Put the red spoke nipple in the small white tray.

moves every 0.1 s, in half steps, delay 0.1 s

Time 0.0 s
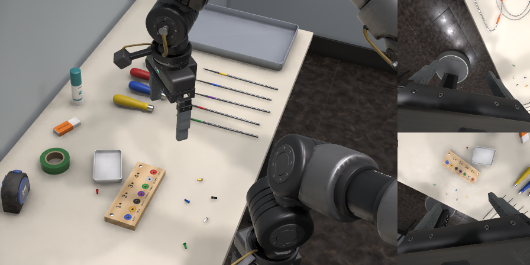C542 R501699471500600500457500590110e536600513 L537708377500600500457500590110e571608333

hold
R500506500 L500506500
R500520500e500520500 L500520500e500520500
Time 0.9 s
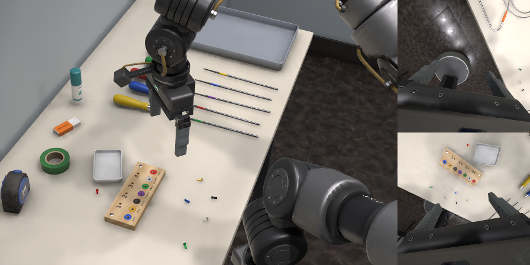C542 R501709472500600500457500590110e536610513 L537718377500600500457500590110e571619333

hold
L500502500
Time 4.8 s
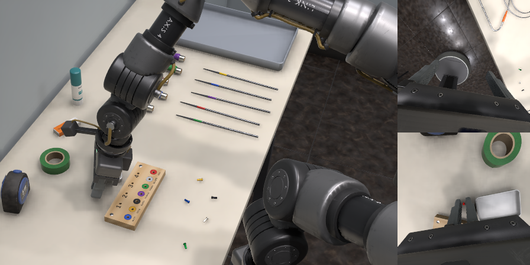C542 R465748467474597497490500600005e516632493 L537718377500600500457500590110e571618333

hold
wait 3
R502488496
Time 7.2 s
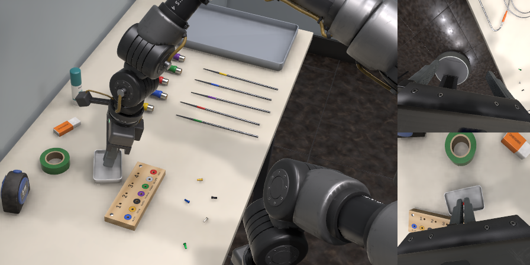C542 R470744485474597497490500600005e523631509 L537718377500600500457500590110e571618333

R500508500
hold
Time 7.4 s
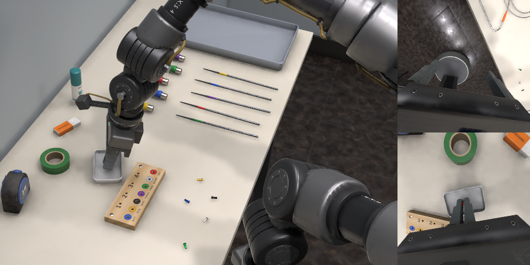C542 R470746485474597497490500600005e523632508 L537718377500600500457500590110e571618333

hold
R502500499
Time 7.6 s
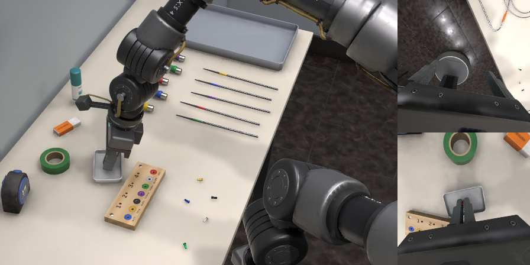C542 R470747485474597497490500600005e523632508 L537718377500600500457500590110e571618333

Re498494494
hold
hold
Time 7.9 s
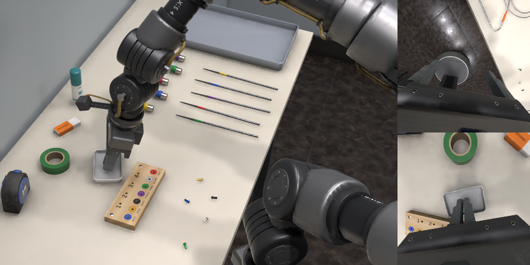C542 R470747485474597497490500600005e522631507 L537718377500600500457500590110e571618333

hold
R500500500500500500515
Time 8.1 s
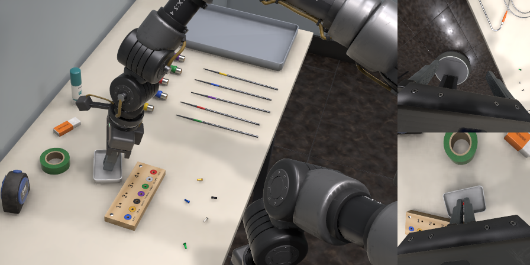C542 R470747485474597497490500600005e522631507 L537718377500600500457500590110e571618333

R500500500500500500512
hold
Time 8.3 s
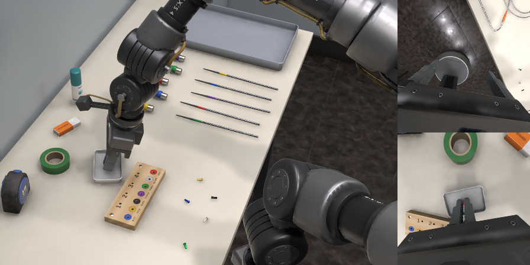C542 R470747485474597497490500600013e522631507 L537718377500600500457500590110e571618333

hold
R500492500
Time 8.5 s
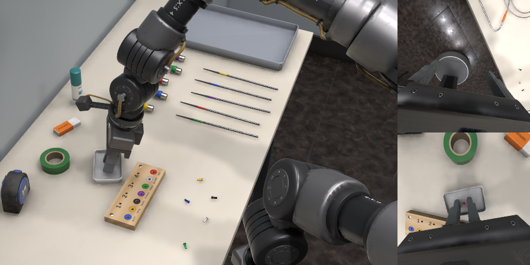C542 R470747485474597497490500600017e522631507 L537718377500600500457500590110e571618333

R500482500
R503464500
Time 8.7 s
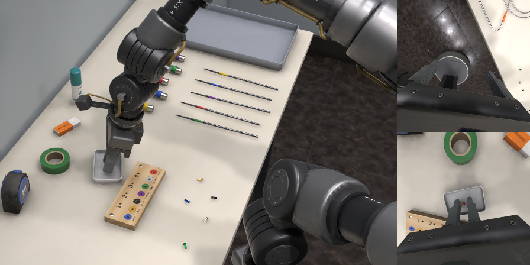C542 R470745485474597497490500600017e523630508 L537718377500600500457500590110e571618333

R506444501
R507424500500500500518
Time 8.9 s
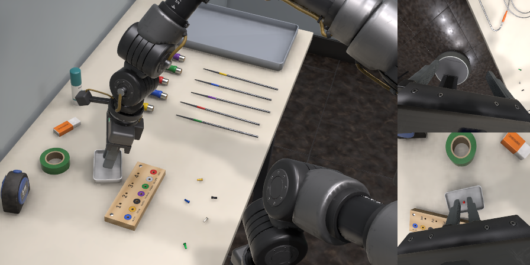C542 R470740485474597497490500600017e525627509 L537718377500600500457500590110e571618333

R509412499
R510420500500500500529
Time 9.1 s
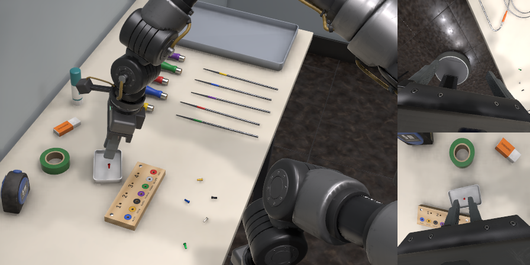C542 R471732485474596497490500600034e528622512 L537718377500600500457500590110e571618333

R507436500
R504462502
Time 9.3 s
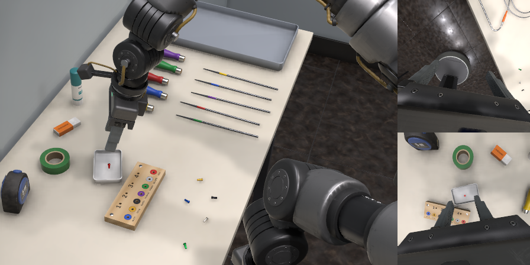C542 R472726485474596497490501600050e530620513 L537718377500600500457500590110e571618333

R500482500
hold
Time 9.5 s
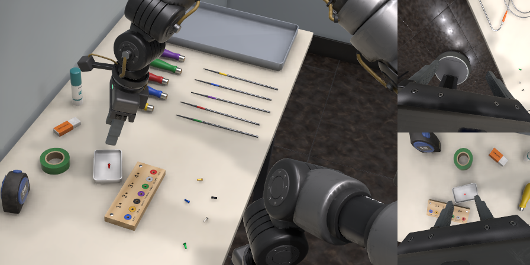C542 R472722485474596497490500600050e532617514 L537718377500600500457500590110e571618333

hold
hold
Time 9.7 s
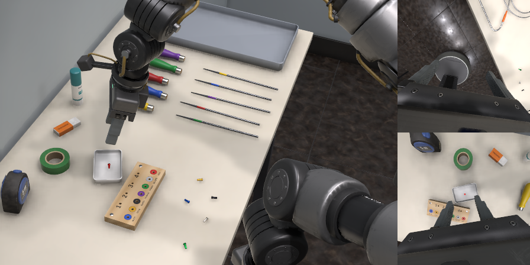C542 R472722485474597497490500600050e532617513 L537718377500600500457500590110e571618333

hold
hold
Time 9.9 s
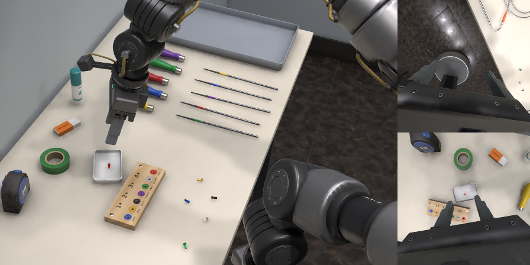C542 R472722485474597497490500600050e532617513 L537718377500600500457500590110e571618333

hold
R500500500
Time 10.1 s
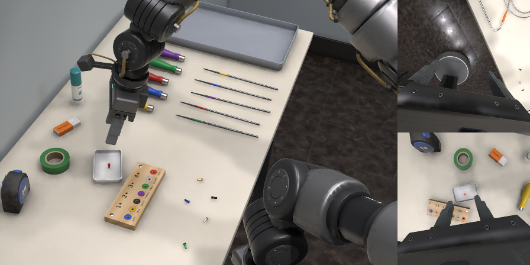C542 R472722485474597497490500600050e532617513 L537718377500600500457500590110e571618333

hold
hold
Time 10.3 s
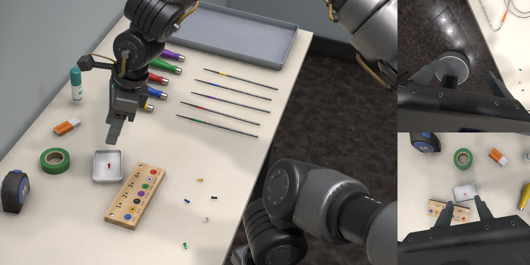C542 R472722485474597497490500600050e532617513 L537718377500600500457500590110e571618333

done
